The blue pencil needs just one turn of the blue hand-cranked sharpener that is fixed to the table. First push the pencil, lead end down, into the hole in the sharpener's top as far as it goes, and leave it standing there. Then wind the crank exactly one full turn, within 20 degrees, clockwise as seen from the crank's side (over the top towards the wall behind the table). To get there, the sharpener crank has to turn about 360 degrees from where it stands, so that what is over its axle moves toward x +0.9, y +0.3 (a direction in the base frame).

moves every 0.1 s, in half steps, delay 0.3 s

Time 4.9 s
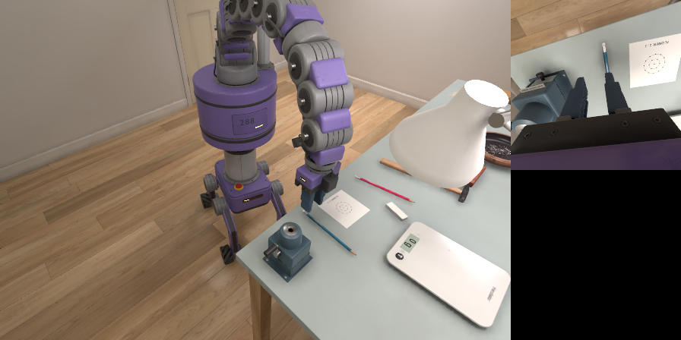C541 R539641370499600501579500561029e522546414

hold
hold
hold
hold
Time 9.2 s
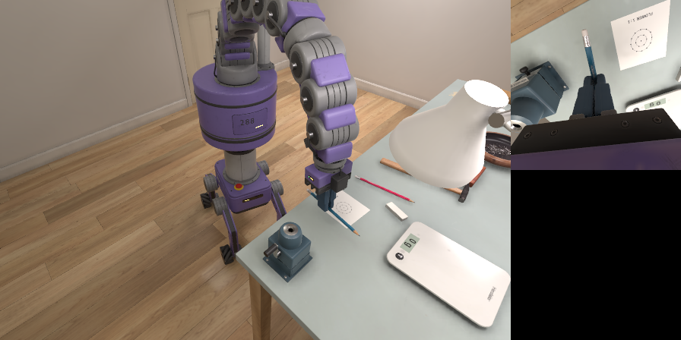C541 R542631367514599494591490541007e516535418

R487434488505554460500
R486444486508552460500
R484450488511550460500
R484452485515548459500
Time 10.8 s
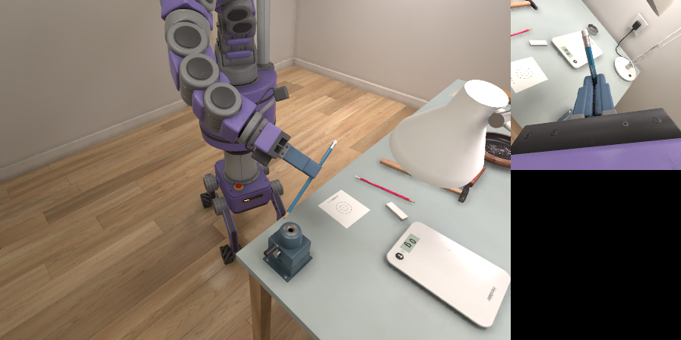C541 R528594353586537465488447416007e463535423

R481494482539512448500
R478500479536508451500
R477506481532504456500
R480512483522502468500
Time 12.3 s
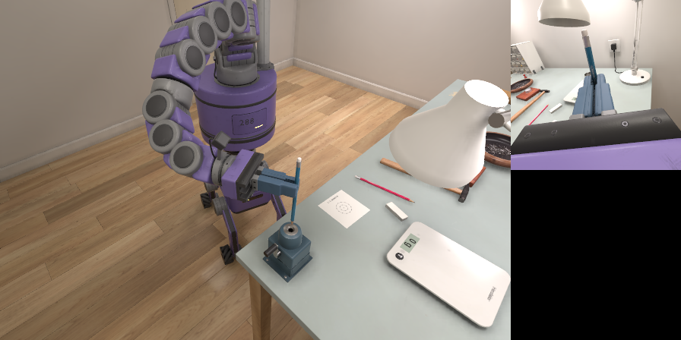C541 R519596344593500462462500407007e457561415

R501498504
hold
R501500504
R500506503
R500514503
R501522504499502501500
R503526503
R503526503500500503500
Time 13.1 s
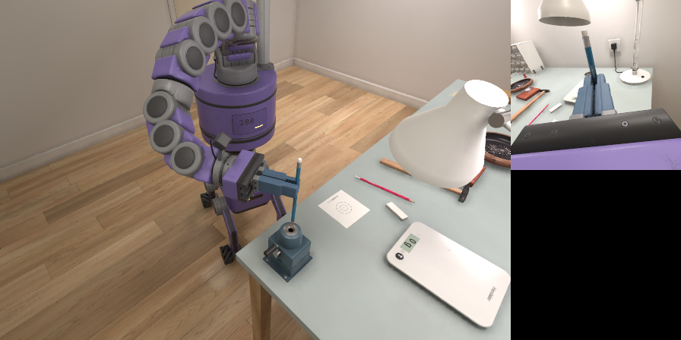C541 R519597344593500462462500407007e458563415

R501526501
R501522501
R501520501
R503518503
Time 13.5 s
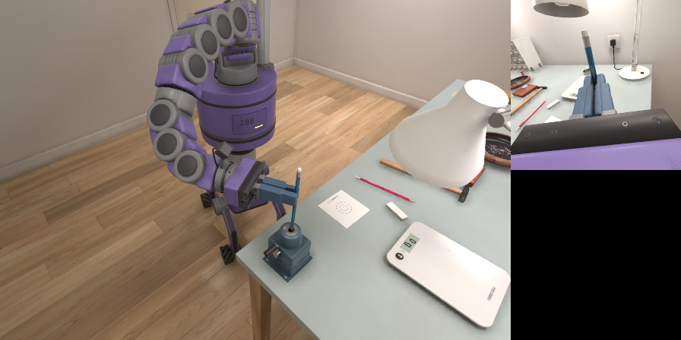C541 R519604344592501462462500408007e459567414

R503516503
R501510501
R501504501
R501504501501500501500
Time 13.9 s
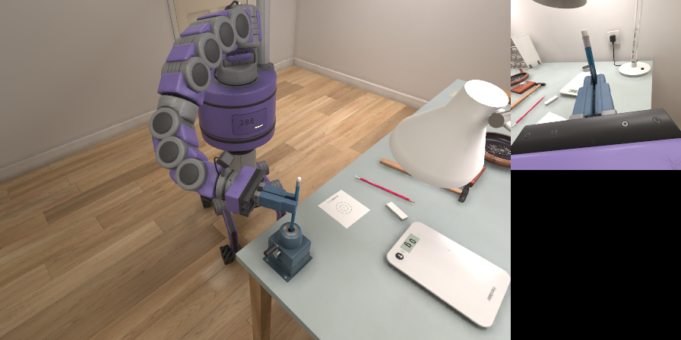C541 R519609344592501462462500408007e460571413

hold
hold
R501502501500500503522
hold
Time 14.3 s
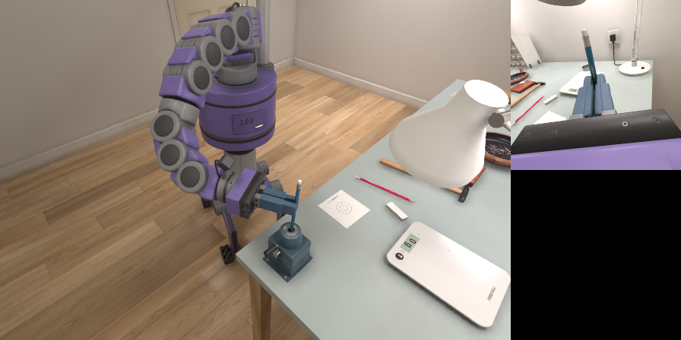C541 R520609344593501462462500407007e460571413

R500498503
hold
R496496504
R476496510494498506500
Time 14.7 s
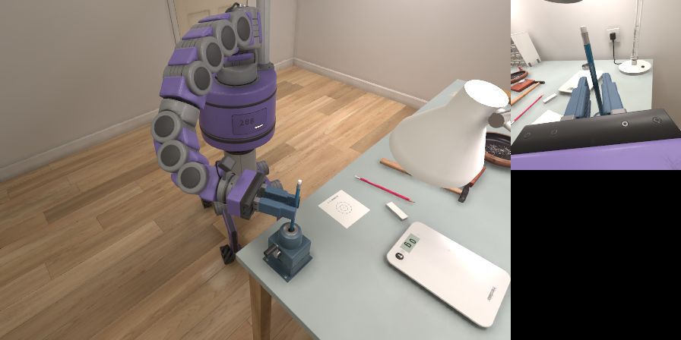C541 R520610344593502462462499407029e460571413

R455498518486494514500
R448502517474490527500
R452508512464486537500
R462510508460482542500
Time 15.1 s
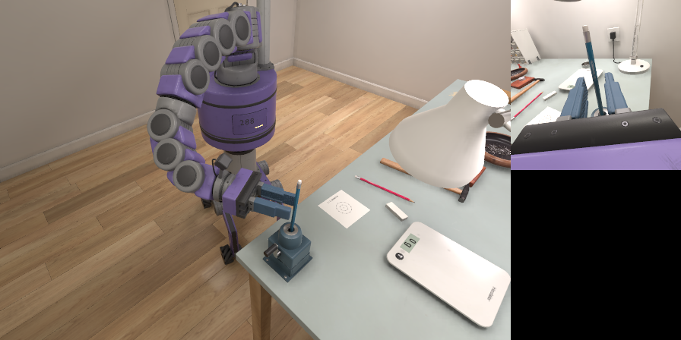C541 R513610346593506464465490407029e456570415

R466510503458482543500
R473514499458484543500
R476514496458484543500
R480516492458484543500
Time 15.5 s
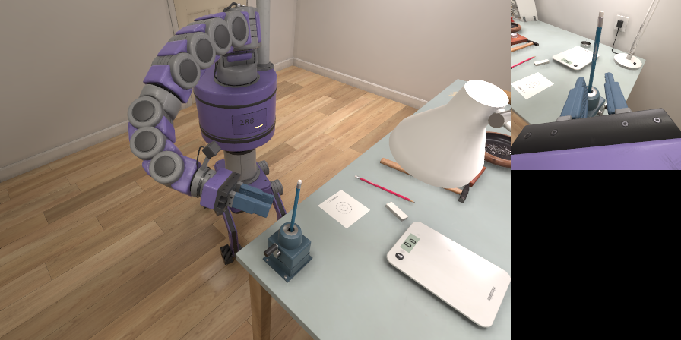C541 R505613347593523470482458411029e454566415

R484518490458484543500
R488522486457484545500e521478493
R495528482458484543500e521478493
R505540474464486540500
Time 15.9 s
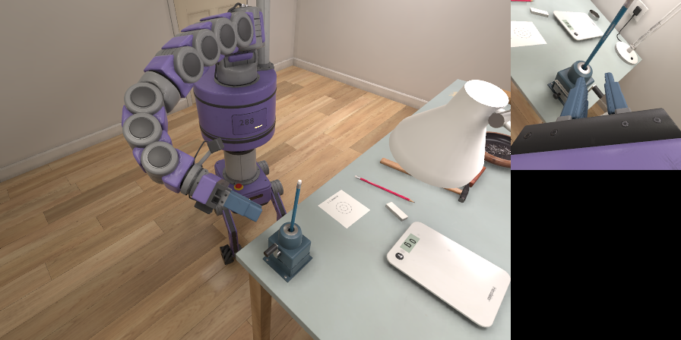C541 R500617345585543470510431428029e457563415

R518548467470488535500
R526544470481494520500
R528536474
R525524480
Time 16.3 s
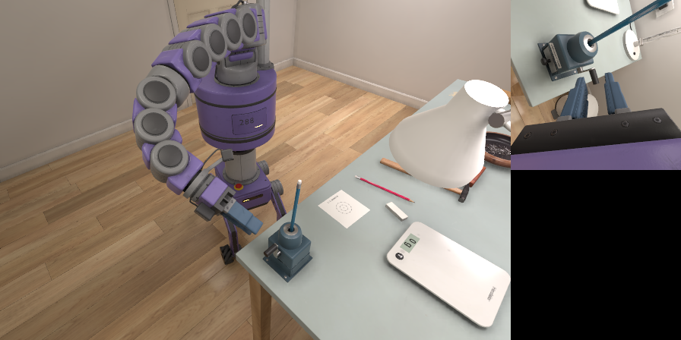C541 R500625339574557466538421451029e464562412

R521518487
R515510493
R510504496
R506498497
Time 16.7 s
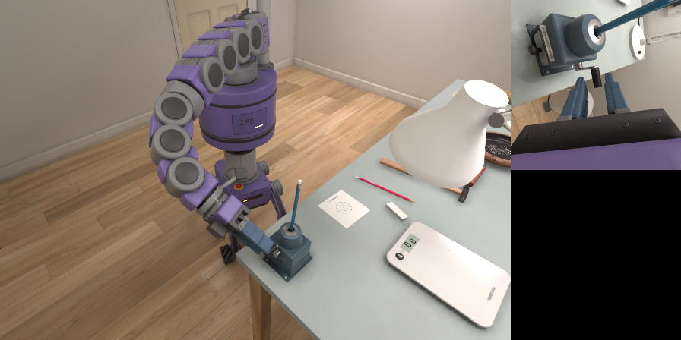C541 R506633334573559464541421454029e469569409

R504496501500500500500
hold
hold
hold
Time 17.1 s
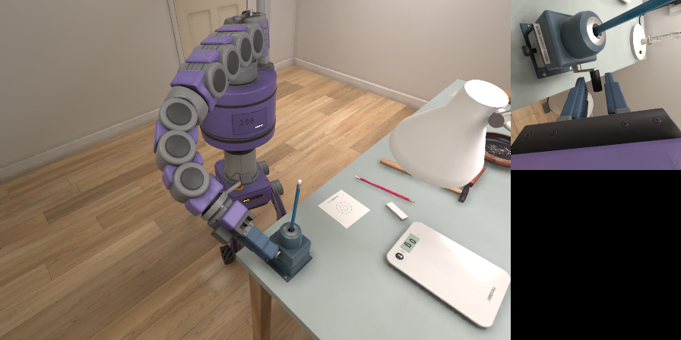C541 R507633333573559464541421454029e470570408

hold
R501496501500500500497
hold
R500496503500500500497
R500496503500500500497
R500496503500500500497
R500496503500500500497
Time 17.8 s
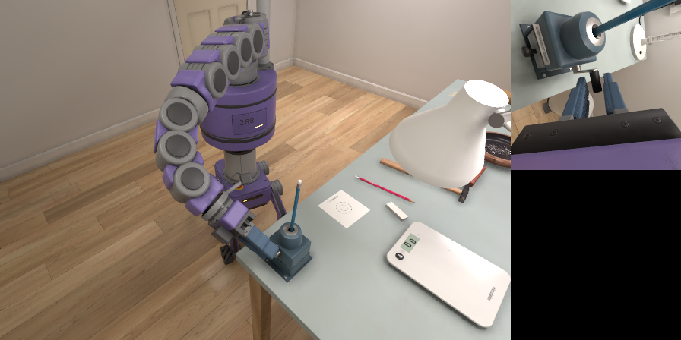C541 R507633333573559464541421454024e470570408

R500496503499500501497
R501496501499500501497
R501496501500500500497
R500496503500500500497
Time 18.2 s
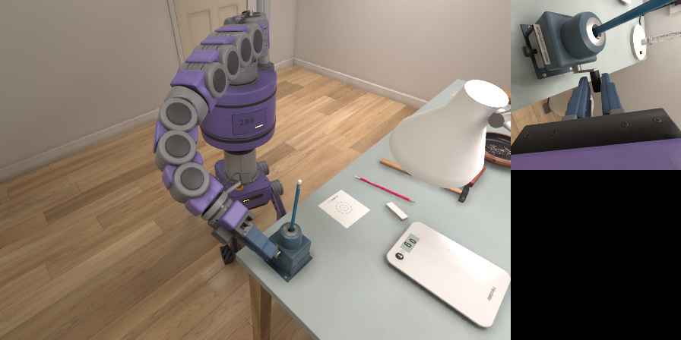C541 R506633333573559464541421454018e470570408

R500496503500500500497
R501498501500500500497
hold
hold
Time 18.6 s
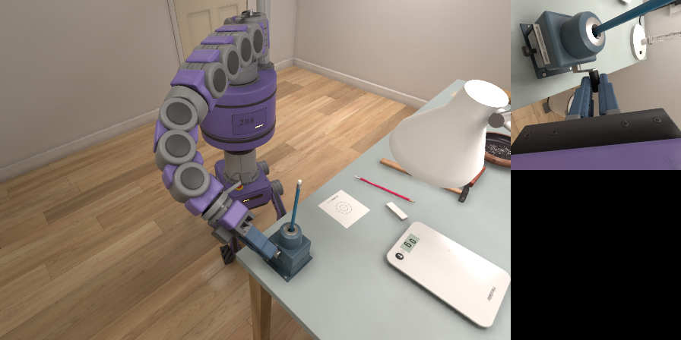C541 R506633333573559464541421454014e470570408

R504498499
R508498491499500499497
R514500486499498499500
R519506480
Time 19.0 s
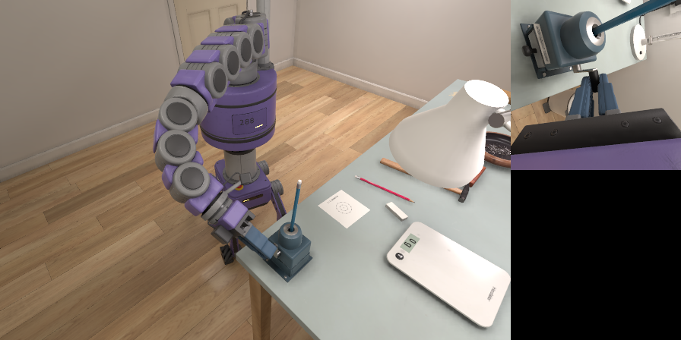C541 R507633333573559464541421454013e470570408

R521514478
R521520478
R518524481
R514528486
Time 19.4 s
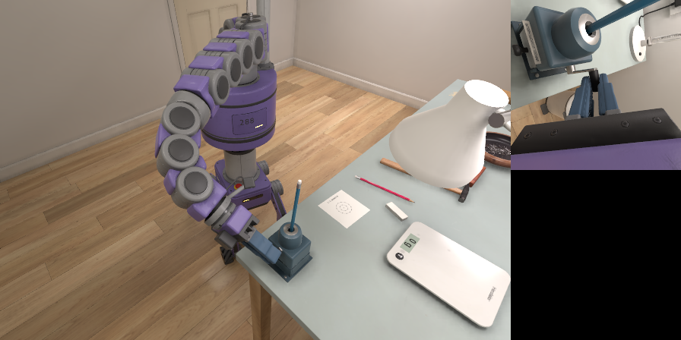C541 R510635329573559465542421455013e472575404

R511532488500502500500
R506532494
R503530500
R499532504
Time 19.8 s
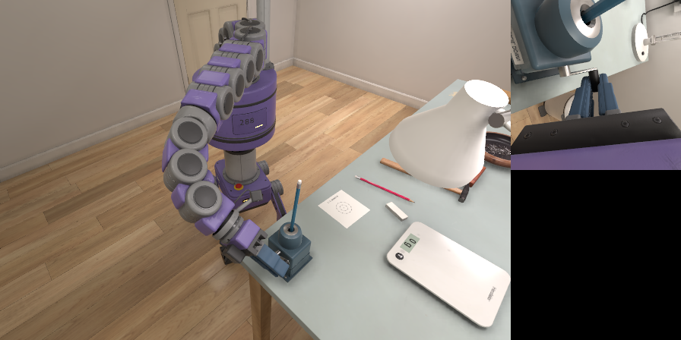C541 R513642325574558465541421455013e474583402

R495530509
R490524516
R485518522
R481512526
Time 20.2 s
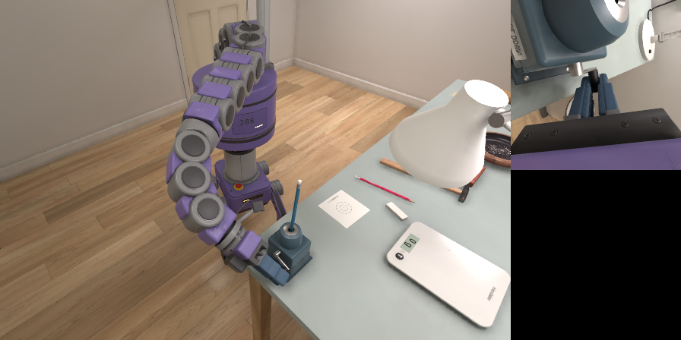C541 R513648326573558465541421454013e473589402

R477506530
R478500532
R478492532
R477486530
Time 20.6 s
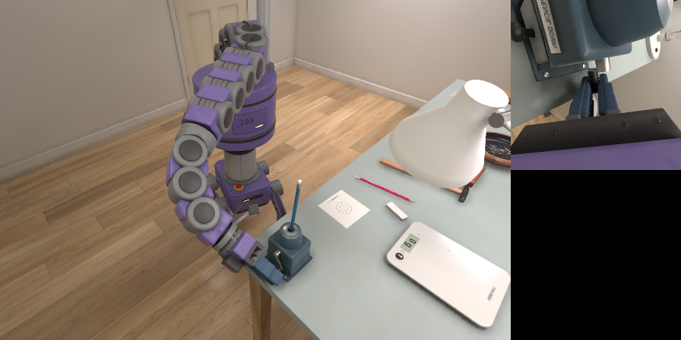C541 R509652329573558465541421455013e472588404

R478478529e495486517
R481472526e492480517
R485468522e492476514
R486464517
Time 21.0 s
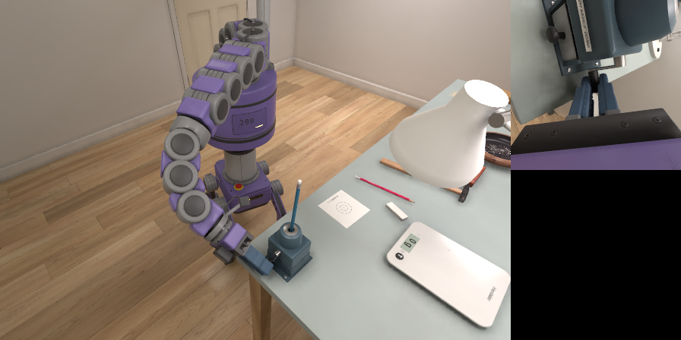C541 R504651335573558465541421455014e469584408

R492464511
R495460509
R500460503e483460497
R504460499e484460490
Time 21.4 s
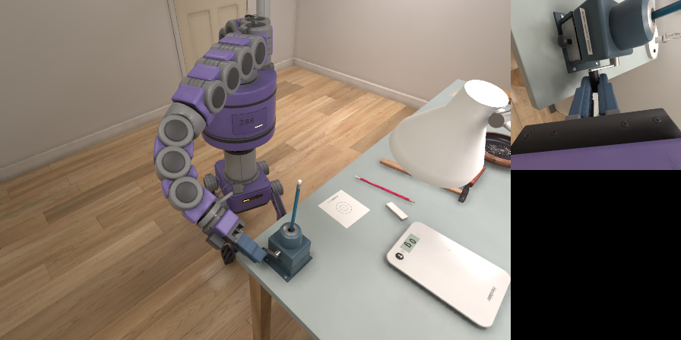C541 R501645339573558465541421455014e468577411

R507462493e494472492
R515468487
R519474483
R522482480
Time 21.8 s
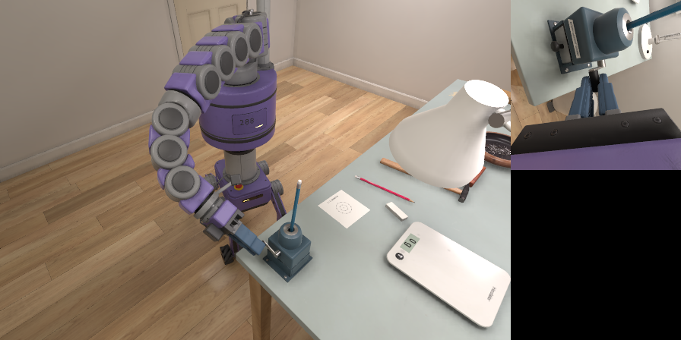C541 R501638339573559465541421454013e465569411

R521488481
R517492486
R513494490
hold
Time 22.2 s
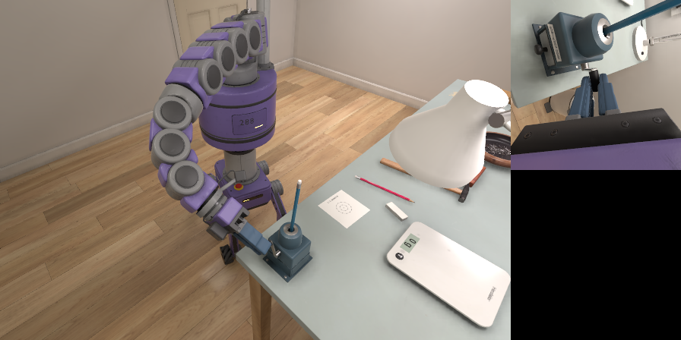C541 R505634335573559465542421454013e468569408

hold
hold
hold
R501494501
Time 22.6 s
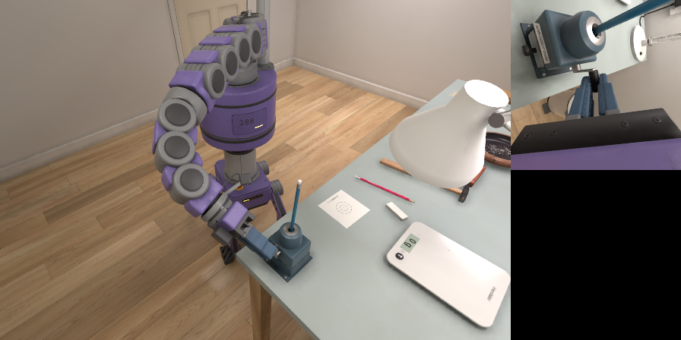C541 R507633333573559465541421454013e469570407

R500492500
hold
hold
hold
R499492501499500499519
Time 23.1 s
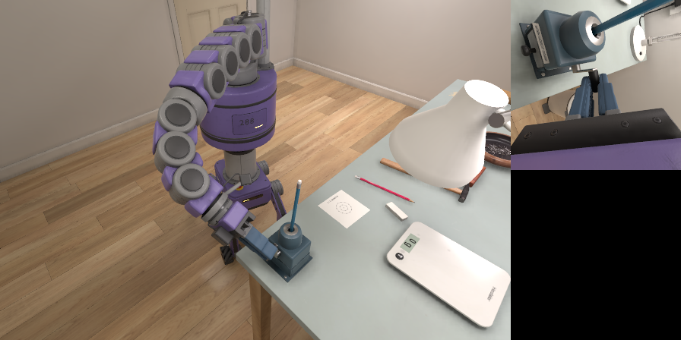C541 R507633333573559465541421454013e469570407

hold
hold
hold
hold
hold
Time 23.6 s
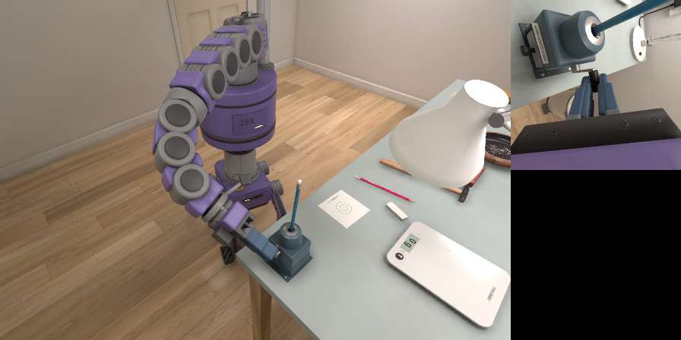C541 R507633333573558465541421455013e469570407

R501498504
hold
R493488510
R479476522
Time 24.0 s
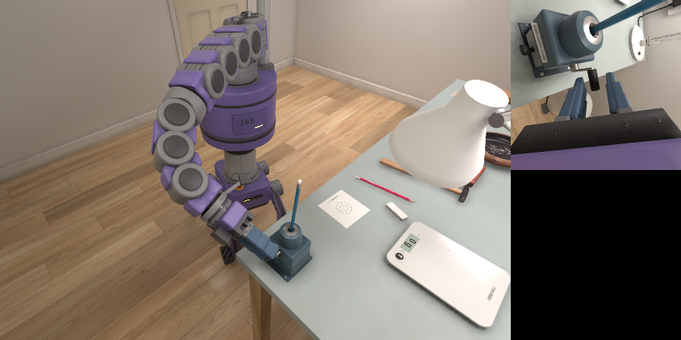C541 R507633332574558465541421455032e469570407

R464460537
R452454553
R449452565
R449454570
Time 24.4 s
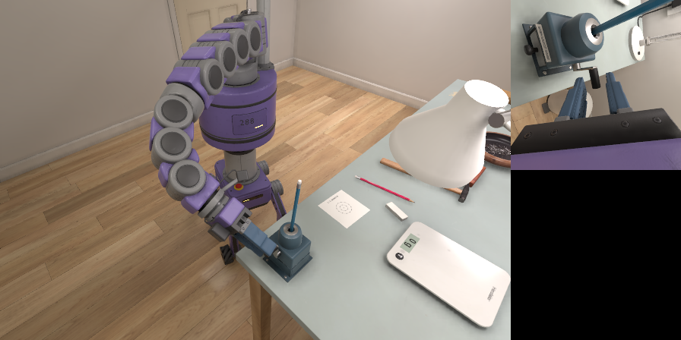C541 R503629335573558464541421455032e465564411

R459462566
R467470552e450462535
R481484534e462472519
R490492519
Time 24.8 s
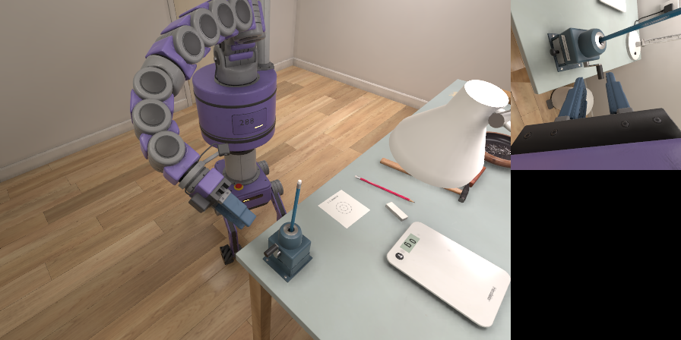C541 R492620348573558464540420455032e452552423

hold
hold
hold
hold
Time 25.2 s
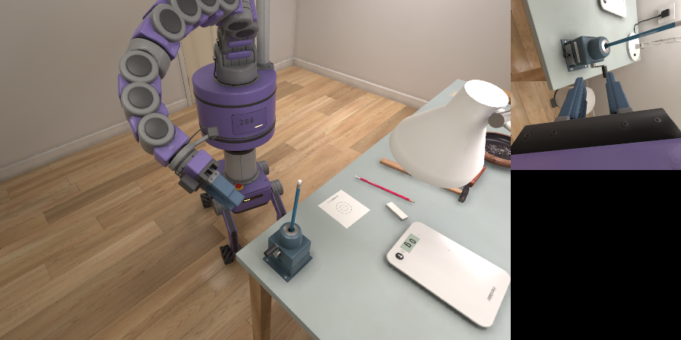C541 R489618354573558465541421455032e447548425

hold
R500498503
hold
R500498503
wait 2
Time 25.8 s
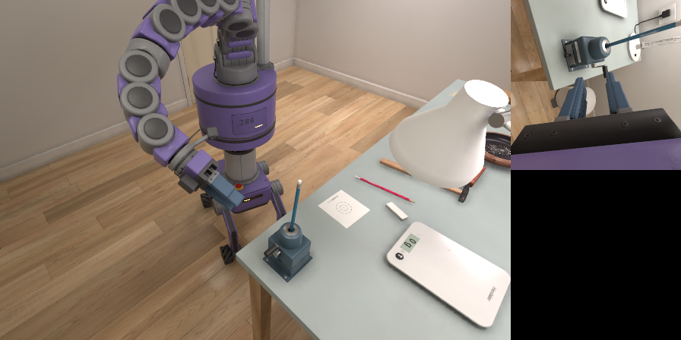C541 R488618354573558465541421454032e447548425

hold
hold
hold
hold
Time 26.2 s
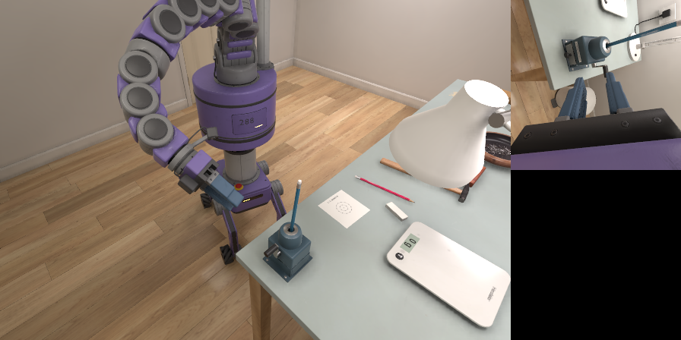C541 R488618354573558465541421454032e447548425

hold
hold
hold
hold
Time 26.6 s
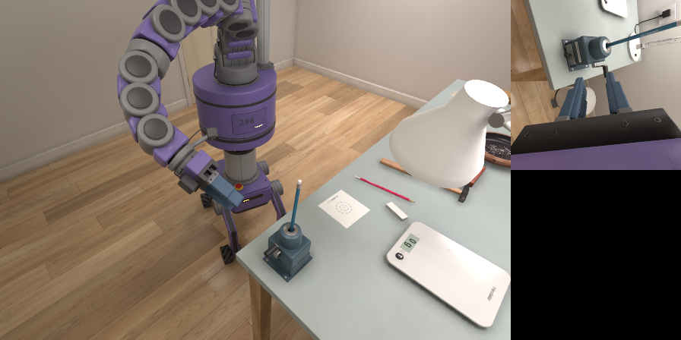C541 R488618354573558465541421454032e447548425

done
